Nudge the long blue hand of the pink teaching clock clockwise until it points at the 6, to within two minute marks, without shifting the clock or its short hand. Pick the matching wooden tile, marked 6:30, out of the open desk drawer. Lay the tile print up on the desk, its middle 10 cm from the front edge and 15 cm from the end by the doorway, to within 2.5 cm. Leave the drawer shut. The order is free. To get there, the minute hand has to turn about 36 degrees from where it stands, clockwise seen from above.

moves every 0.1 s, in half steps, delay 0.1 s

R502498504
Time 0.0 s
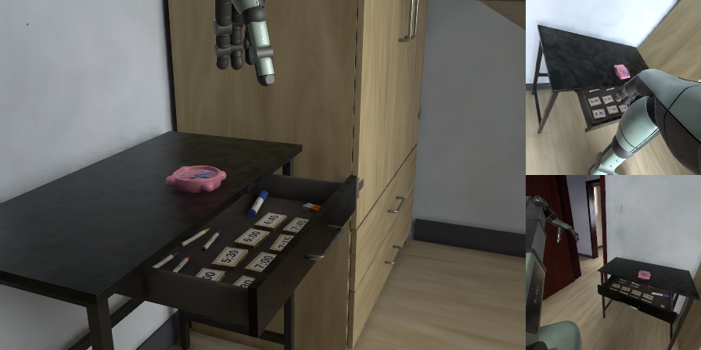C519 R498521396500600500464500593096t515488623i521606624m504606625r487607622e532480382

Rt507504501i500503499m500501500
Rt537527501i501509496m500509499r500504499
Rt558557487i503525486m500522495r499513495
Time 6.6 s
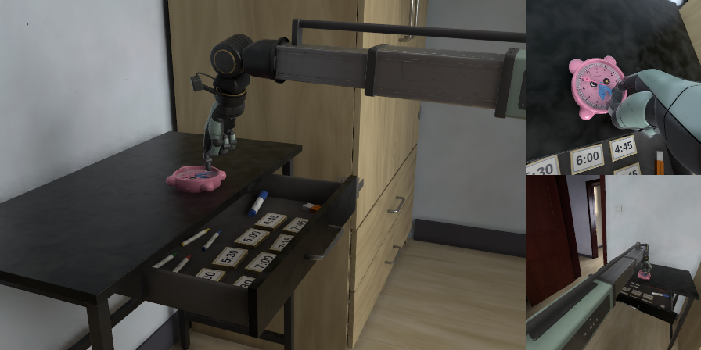C519 R480592532514595471459533585000t533578595i529610621m506540564r490538558e510536514

hold
hold
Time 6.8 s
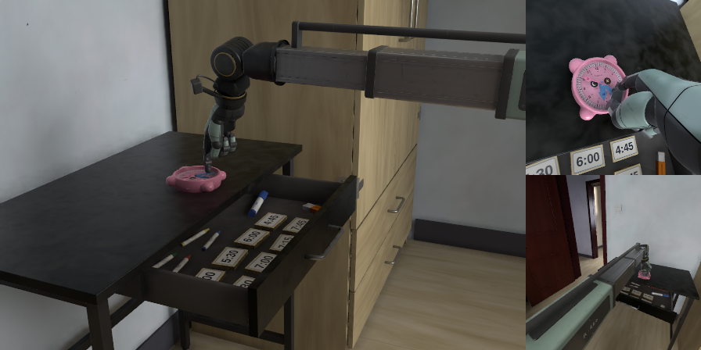C519 R480593532514595471458532585000t533578595i529610621m506540564r490538558e510537514

hold
R503504501
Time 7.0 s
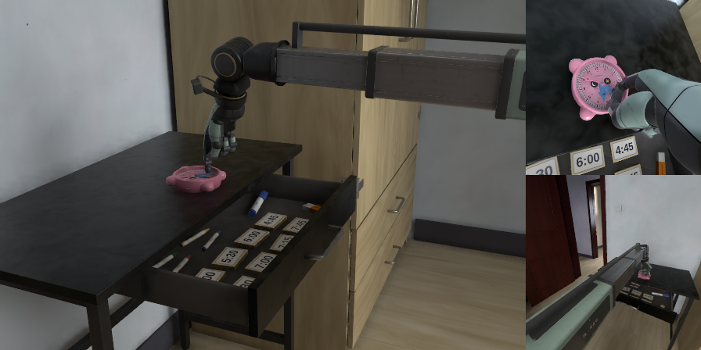C519 R480593532514595471458532585000t533578595i529610621m506540564r490538558e511537514

R504504498
R505502496
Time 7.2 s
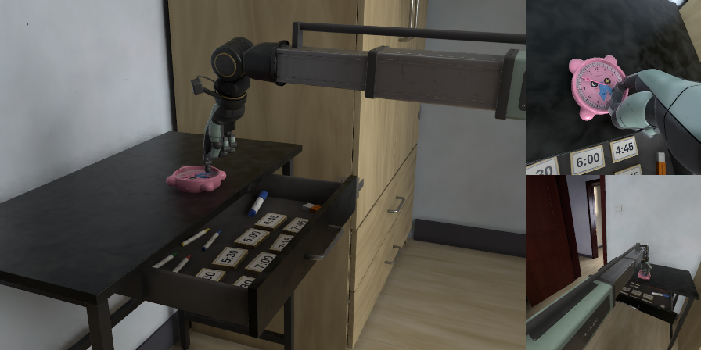C519 R480593532513595471458531585000t533578595i529610621m506540564r490538558e511537514

R504504494i500499500
R503504492
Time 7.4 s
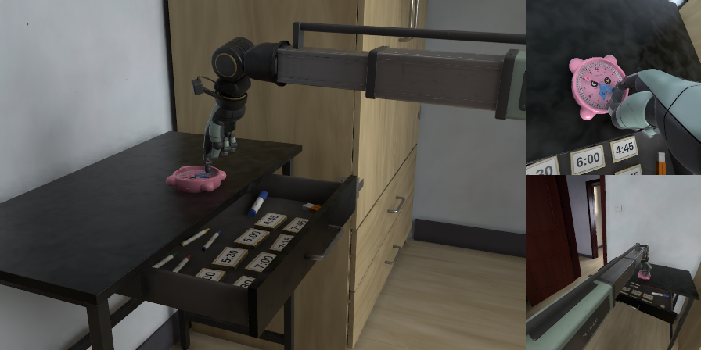C519 R480593532513595472458531585000t533578595i529611621m506540564r490538558e511537514

R503504492
R504504490
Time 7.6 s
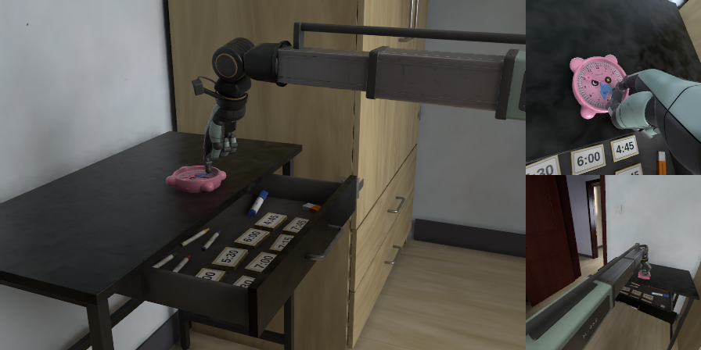C519 R480593531513595472458531585000t533578595i528611621m506540564r490538558e511537513

R504504490i500498501
R502504490
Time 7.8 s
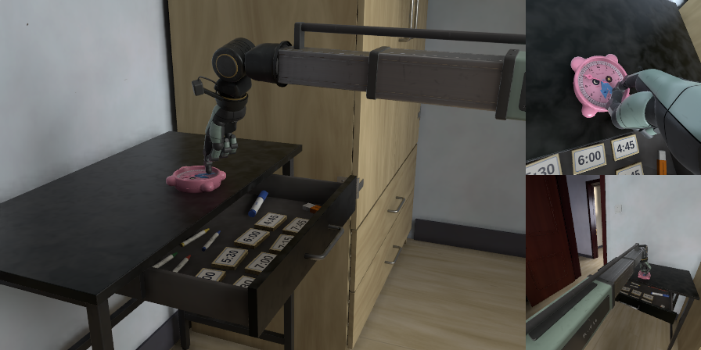C519 R481593531513595472458531585000t533578595i528611621m506540564r490538558e511537513

R502504490
R501504491i501498501
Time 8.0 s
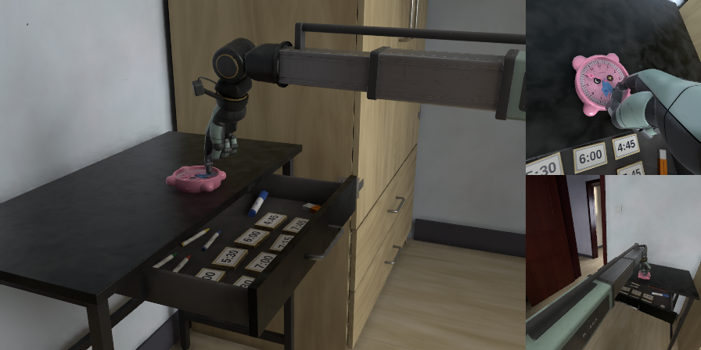C519 R481593530513595472458531586000t533578595i528610621m506540564r490538558e512537512

R501504491
R500504496497500497500
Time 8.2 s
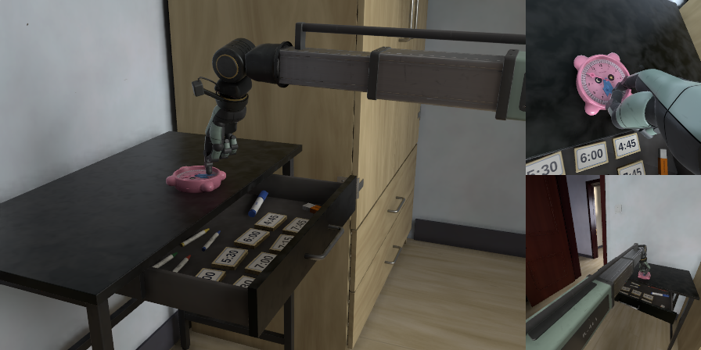C519 R481593529513595472458531586000t533578595i528610621m506540564r490538558e512537511

R501504497
hold
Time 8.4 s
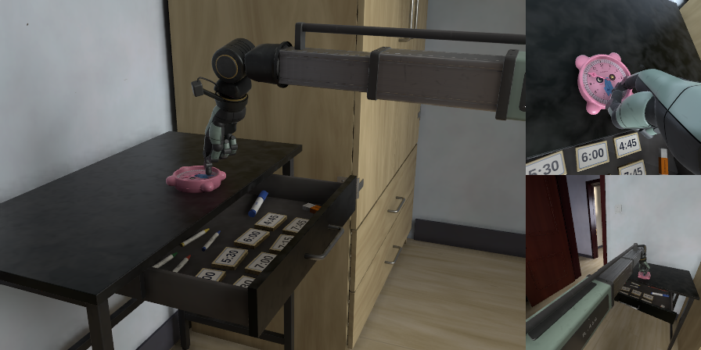C519 R481593529513595472459531586000t533578595i528610622m506540564r490538558e511537511

hold
hold
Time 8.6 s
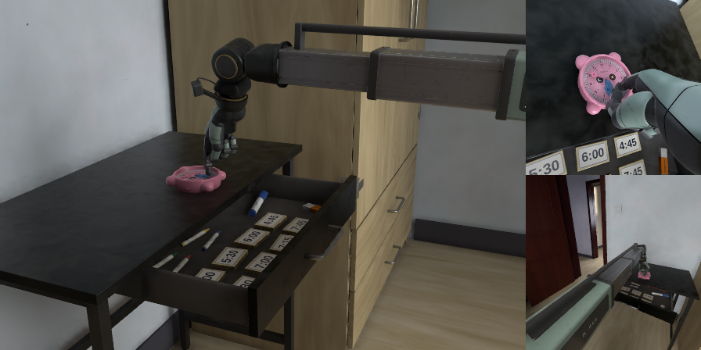C519 R481593529513595472459531586000t533578595i528610622m506540564r490538558e511537510

Ri501499500
R501498502500500500500
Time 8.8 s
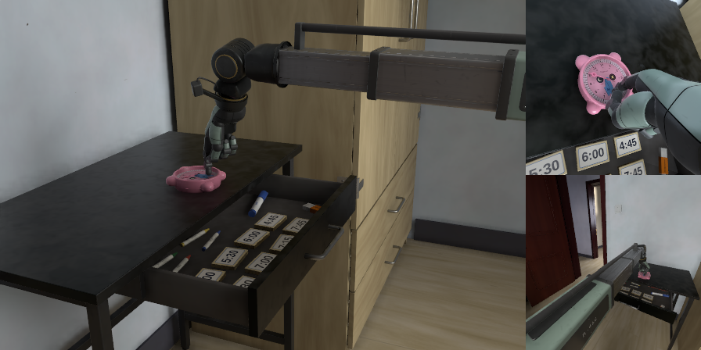C519 R480593529513595472459531586000t533578595i529609622m506540564r490538558e511537510

R501498502497500499500
R503494501
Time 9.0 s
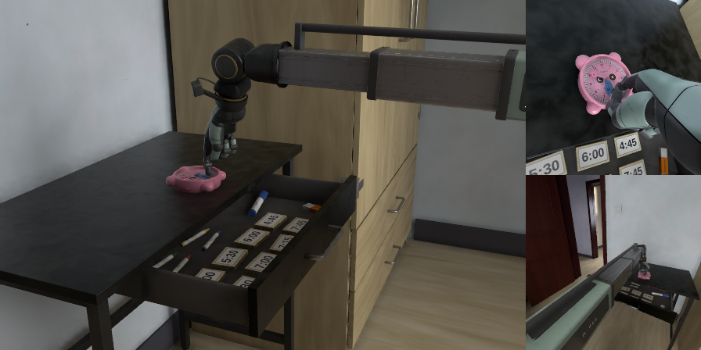C519 R480593529513595472459531586000t533578595i529609621m506540564r490538558e511537510

R503488501
R504480500
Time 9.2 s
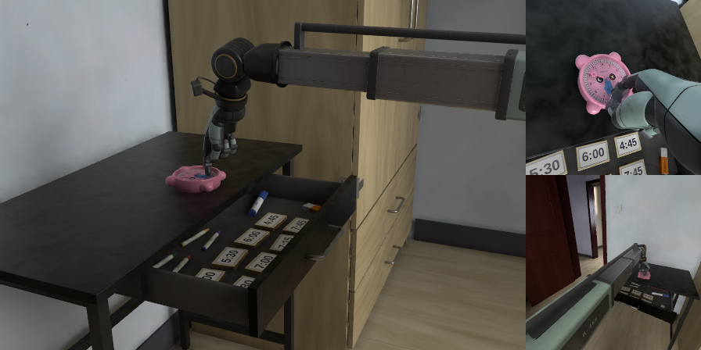C519 R481593529514595471459532585000t533578595i529609622m506540564r490538558e511537511

R503472497503500501500i500501500
R507464491511500506500
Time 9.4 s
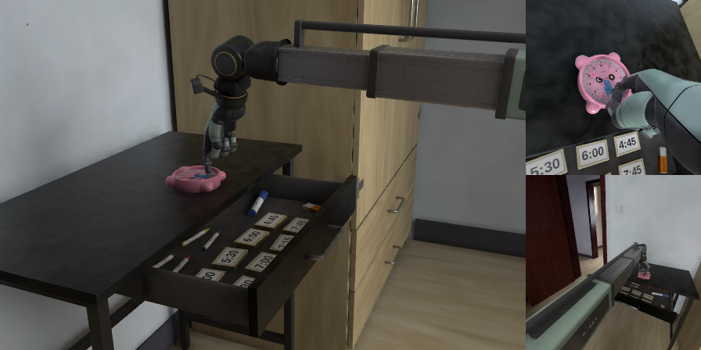C519 R481591528514595471459532585000t533578595i529609621m506540564r490538558e511535511

R511460480524500511500i499501500
R516458471533500516500
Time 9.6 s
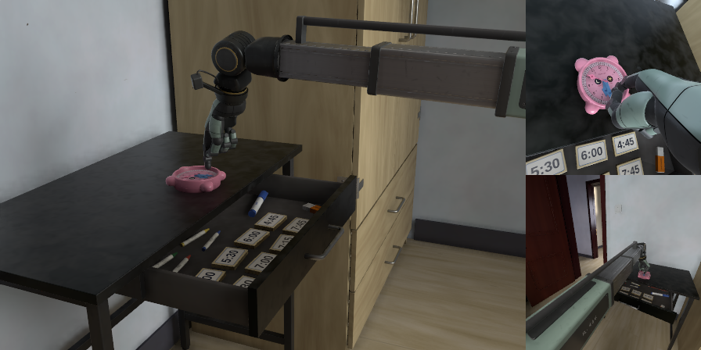C519 R481588528511596476458527587000t533578595i529610621m506540564r490538558e513533507

R517458464538500518500
R516460467536500517500
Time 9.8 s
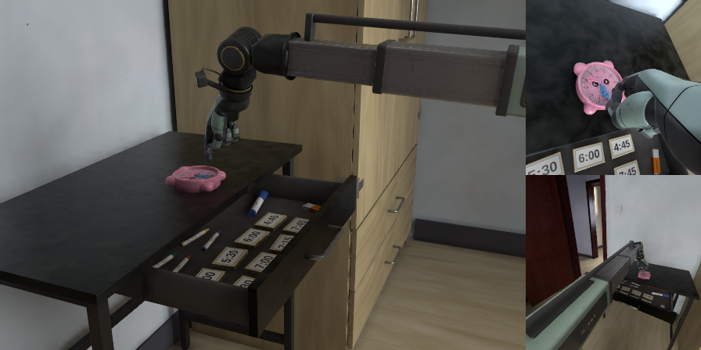C519 R482585525507599486457516589000t533578595i529610621m506540564r490538558e517532500

R514468472530500513500
R510478483521500508500
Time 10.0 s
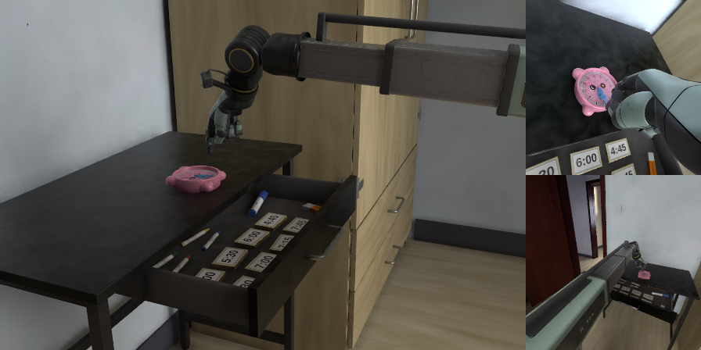C519 R483582523502600495457506590000t533578595i529610621m506540564r490538558e521532494

R505488491511500506500
R503494497
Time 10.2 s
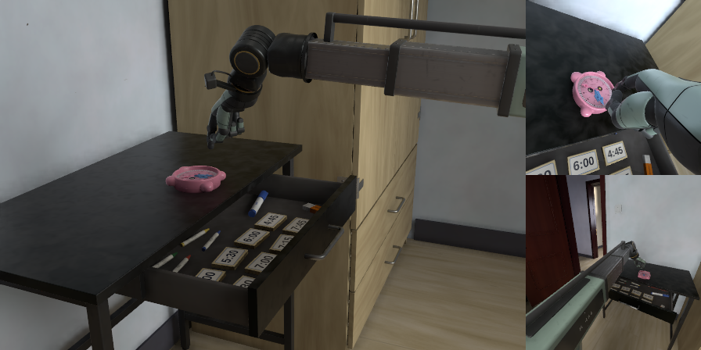C519 R484581522501600499457501590000t533578595i529610621m506540564r490538558e522532491

hold
hold
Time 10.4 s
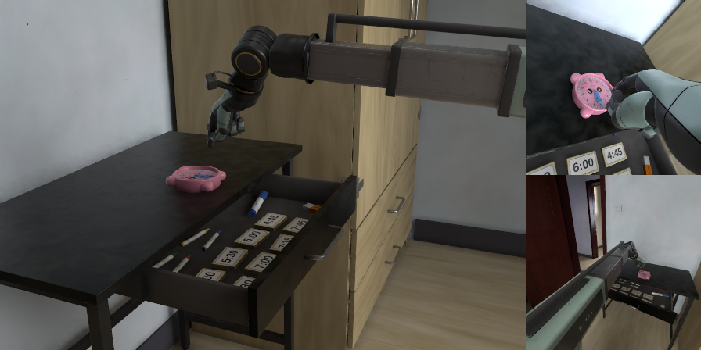C519 R484581522500600500457500590000t533578595i529610621m506540564r490538558e523532490

hold
Rt500494508i499499501m500499504
Rt497472524i498498502m499499521r500500501
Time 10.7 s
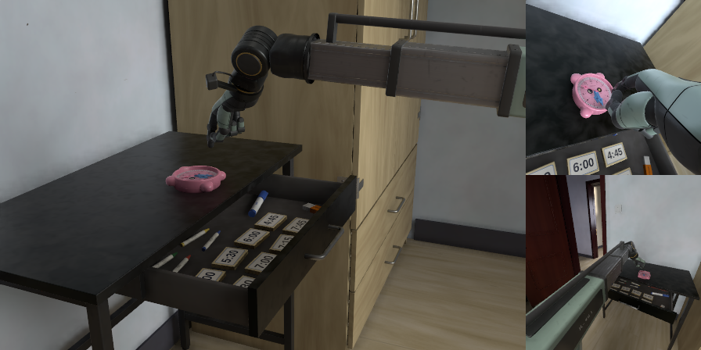C519 R484581522500600500457500590000t533577596i528610622m506540565r490538558e523532490

Rt491444531i496497502m499526552r500501504
Rt485423521i496496502m501559555r500501505
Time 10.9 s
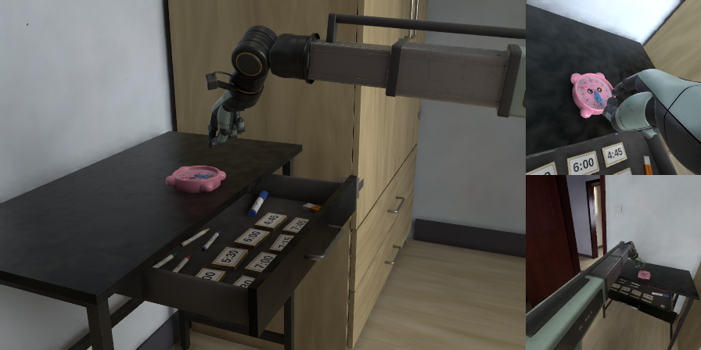C519 R484581522500600500457500590007t530552618i526609623m505540590r490538560e523532490

Rt486442507m501558536r500501505
Rt490463497m501538509r500502504
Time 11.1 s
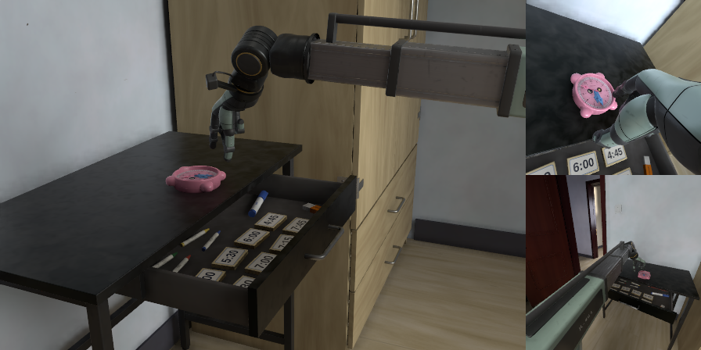C519 R484581522500600500457500590078t520504627i524607624m506587626r490539563e523532490

Rt495483496m501519499
Rm500511499
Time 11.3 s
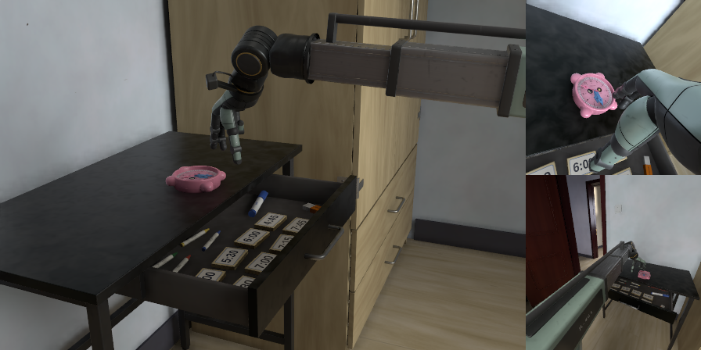C519 R484581522500600500457500590096t516491624i524606624m506600625r490540565e523532490

hold
Rt500499500m500502500
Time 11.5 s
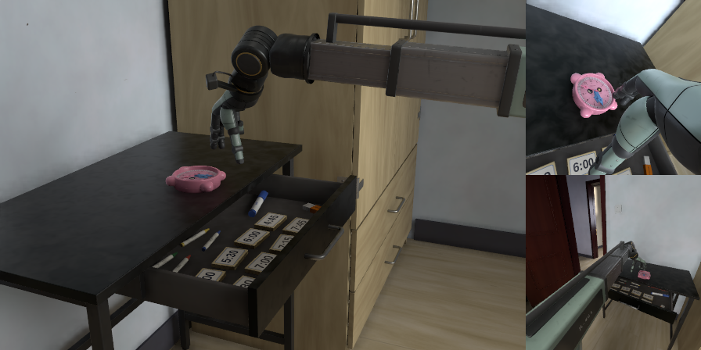C519 R484581522500600500457500590096t515488623i524606624m506605625r490540566e523532490

R504498494500504500500
R506500482500508500500t500501500i500499500m500499500
R511502460500518500500
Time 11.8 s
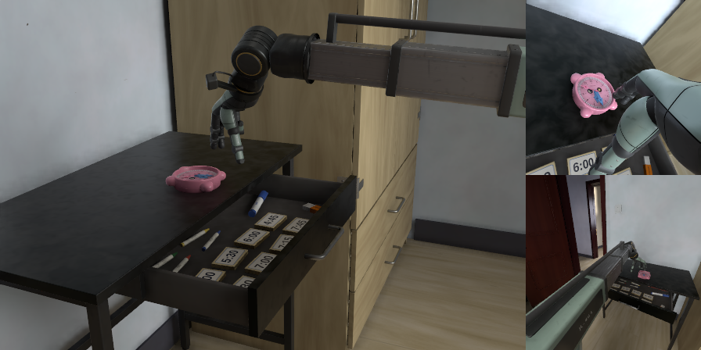C519 R484581521500600500457500590096t515488623i524606624m506606625r490540566e523532489

R516506441500528500500t500503501i500499500m500498500
R522510423500538500500t500502501i500499501
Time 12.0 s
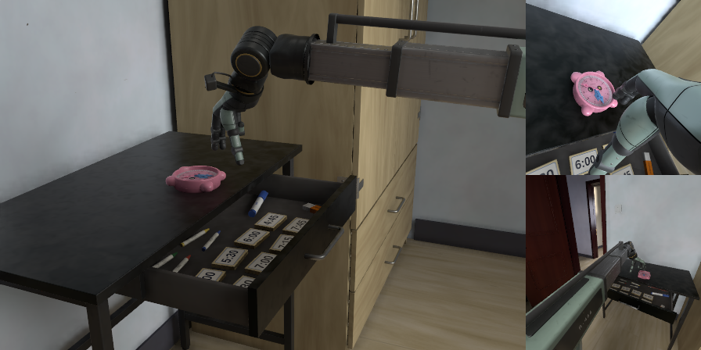C519 R484581519500600500460500592096t515488623i524605624m506606625r490540566e523532488

R524514414500542500500t500503501i500498501m500497500
R525518407500546500500
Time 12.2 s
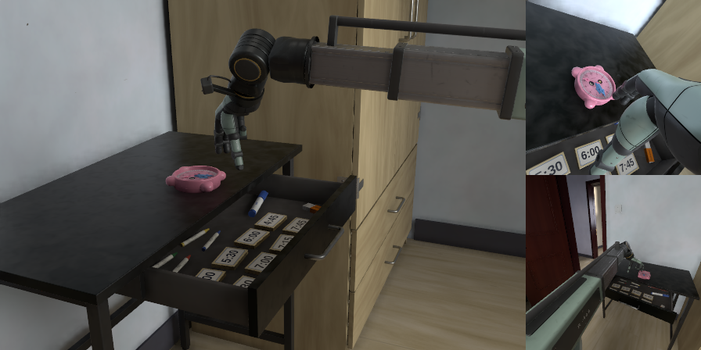C519 R486582512500600500472500596096t515490624i524604625m506605625r490540566e522533478

R526520404499546498500t500502500i500497500m500498500
R525524407499548498500t500503501i500498501m500498501
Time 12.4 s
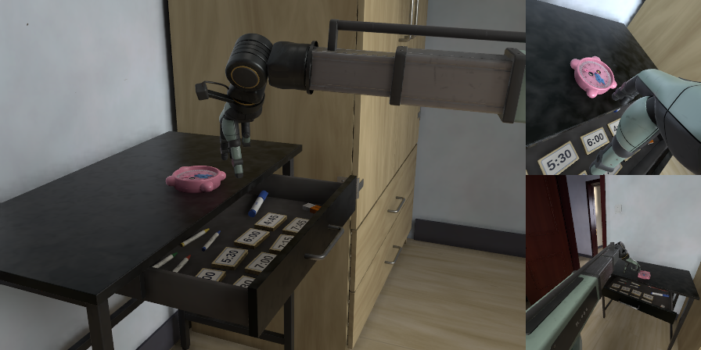C519 R488584505499600500484500599096t515492624i524603625m506603625r490540566e521535471

R526528408499548498500t500508502i500496501m500495501r500500498
R524532409498548501500t500501500i500499500m500499500r500500501
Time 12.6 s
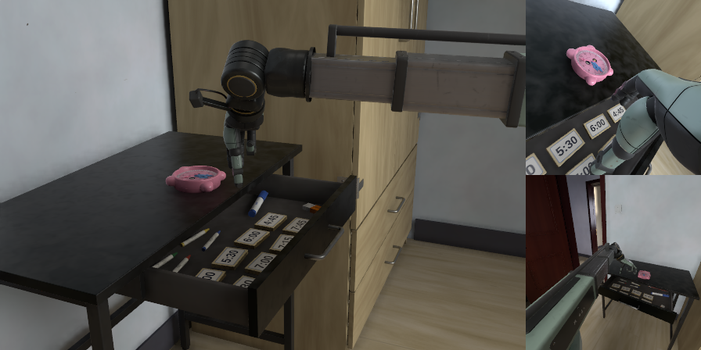C519 R490586497500600500497500600093t515493625i524601626m506602625r490540566e519537464

R524536409500546500500t500506501i500497501m500497500r500500499
R523540412500546500500t500496499i500501499m500499500r500500501
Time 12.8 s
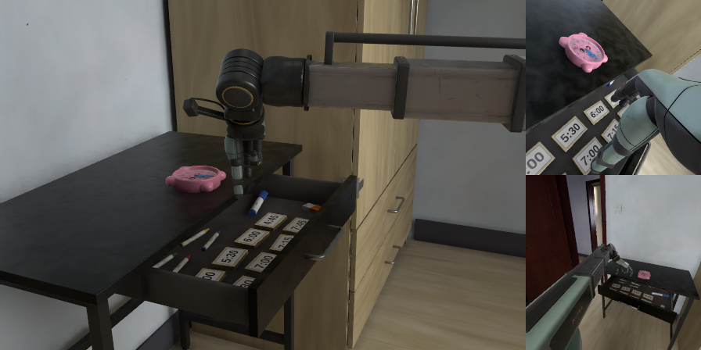C519 R492589490499600500510500599088t515497625i524599626m506600625r490540566e518539457

R524544414499546498500t500500499i500498499m500498500
R522544419497544499500t500505501i500498500m500497500r500500499
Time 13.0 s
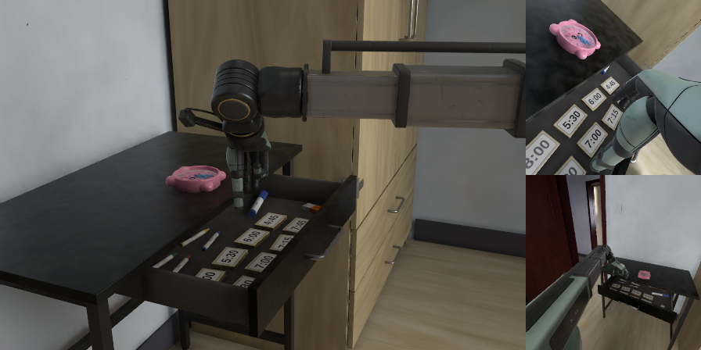C519 R494592482499600501523499597087t515496625i523599626m506598626r490540565e516542451

R520542429497540499500t500499500i500501500m500499500r500500501
R515534444497532499500t500499500i500499500
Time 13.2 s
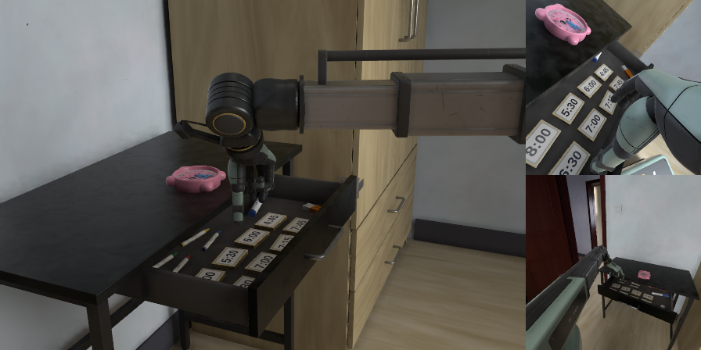C519 R496596476500600500535500594083t515499625i523598626m506597625r490540565e515545447

R510522463499522498500t500505500i500496500m500497500r500500499
R507512480t501517501i500491501m500492500r500500497
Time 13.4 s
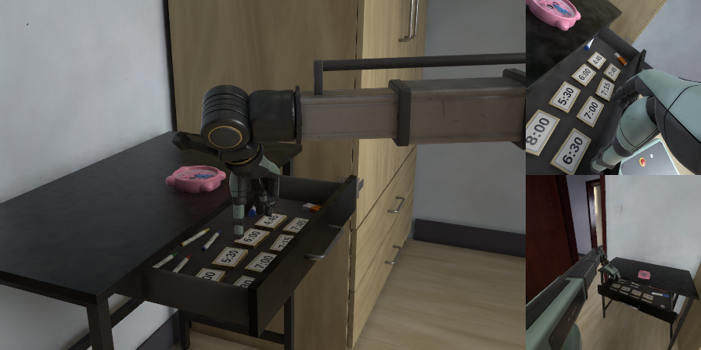C519 R497598471500600500543500590085t515497625i523597626m506597626r490540566e513547444

R505506491500506500500t500498499i500501500m500501500r500500501
Rm500503500r500500502
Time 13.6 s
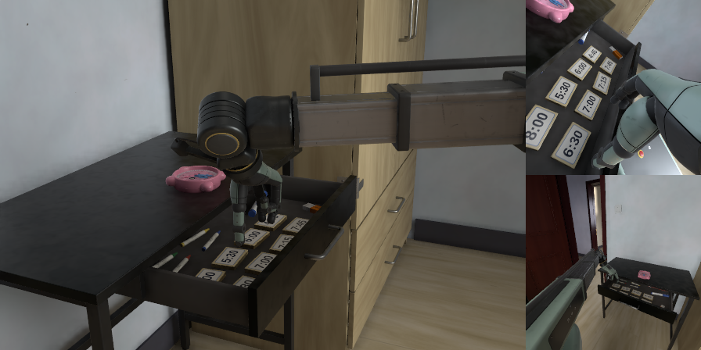C519 R497600469500600500546500589070t515507626i523592626m506592626r490540564e513548443

Rr500500502
R501498502t500496499
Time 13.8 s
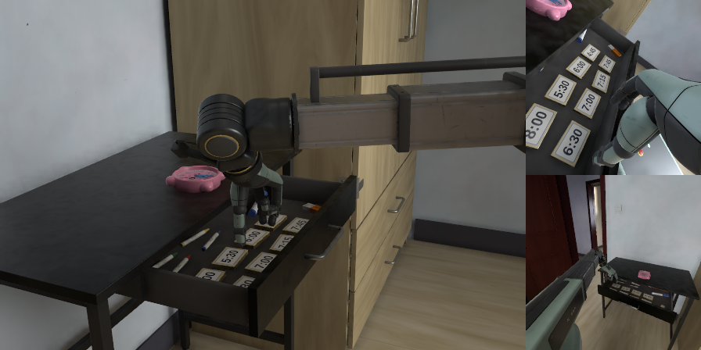C519 R497600469500600500546500589082t515499625i523596626m506596626r490540566e513548443

hold
R497502503
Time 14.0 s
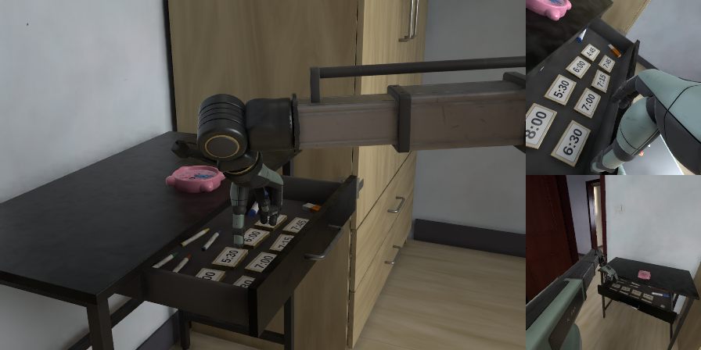C519 R497600469500600500547500589085t515497624i523597626m506596626r490540566e513548443

R493508503
R483524507
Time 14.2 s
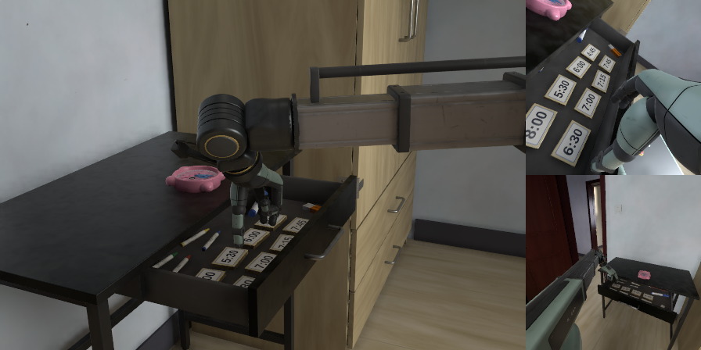C519 R497600469500600500546500589085t515497624i523597626m506596626r490540566e513548443

R473544509
R470562511
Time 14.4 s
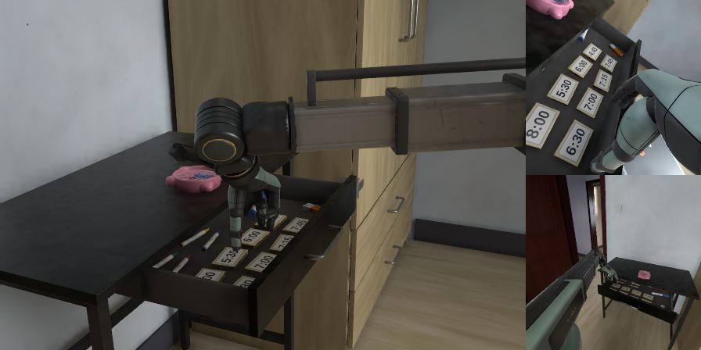C519 R495603470500600500546500589085t515497624i523597626m506596626r490540566e511551444

R475578508
R487584505
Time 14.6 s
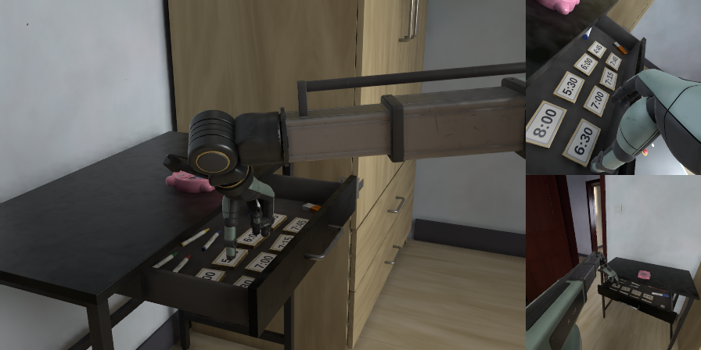C519 R493609470500600500547500589085t515497624i523597626m506596626r490540566e508556444

R494586502
R499576503
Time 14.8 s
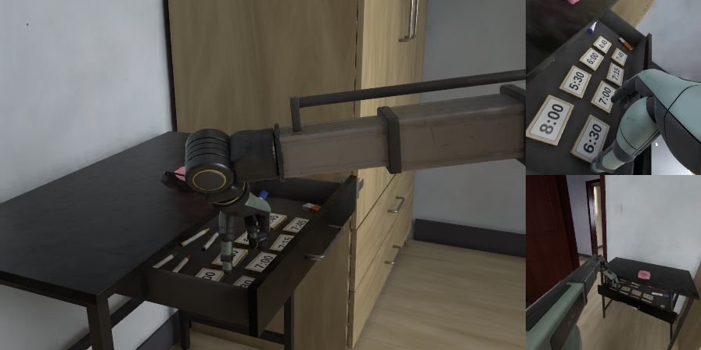C519 R492616471500600500546500589085t515497624i523597626m506596626r490540566e507562444

R501558502
R501536502
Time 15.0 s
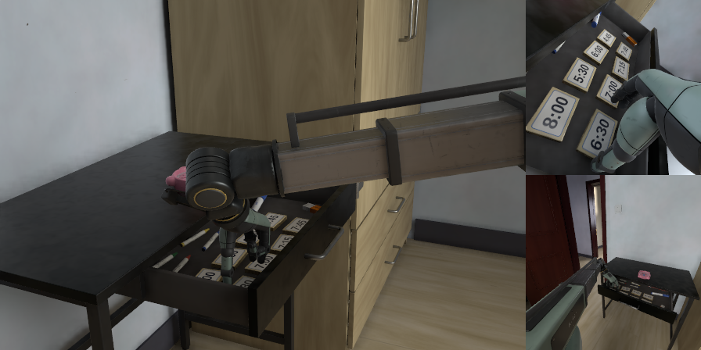C519 R492622471500600500546500589085t515497624i523597626m506596626r490540566e507567444

R503518501
hold
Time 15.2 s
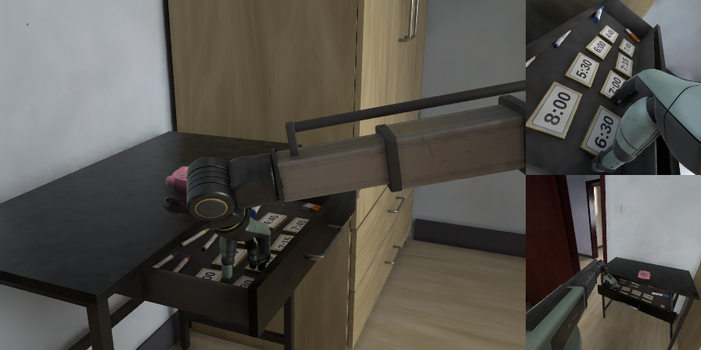C519 R492624471500600500546500589085t515497624i523597626m506596626r490540566e507568444

hold
hold
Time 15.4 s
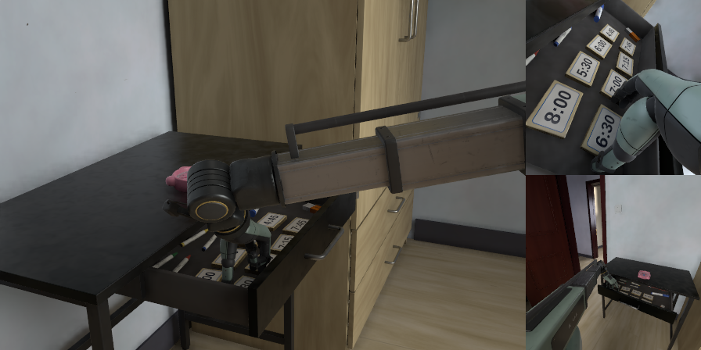C519 R492624471500600500546500589085t515497624i523597626m506596626r490540566e507569444

R500506500
R500514500t500501500
R500520500i500499500
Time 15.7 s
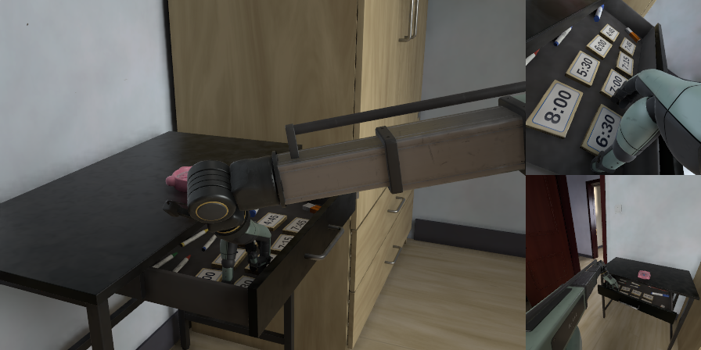C519 R492625471500600500546500589085t515497624i523597626m506596626r490540566e507569444

R501520502
hold
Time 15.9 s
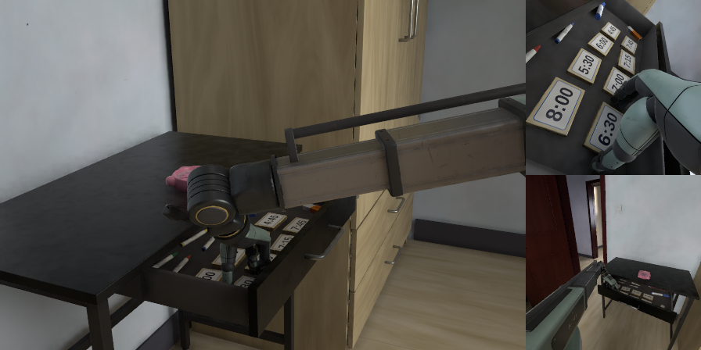C519 R492627470500600500546500589084t515498624i523596626m506596626r490540566e507571444

hold
hold
